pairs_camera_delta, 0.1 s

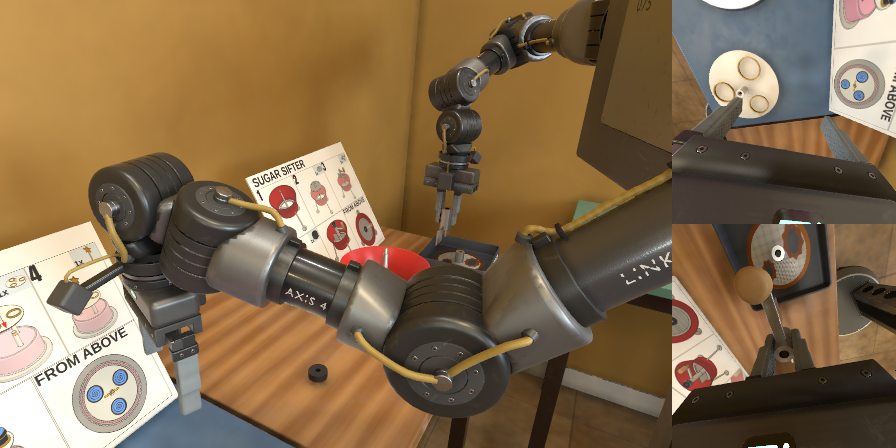R 252 -13 1044, -5 94 35, 84 23 -50, 22. L -189 165 517, -2 93 38, -61 -31 73, 110. Base. Camera 528, 2 -93 -38

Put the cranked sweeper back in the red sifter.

R: position x=-35 y=-6 z=-49 rotation rx=+0.0 ry=+0.2 rz=-0.4 grip=-22 | L: position x=+0 y=+0 z=+0 | base forward=+0 left=+0 turn_left=+0.0
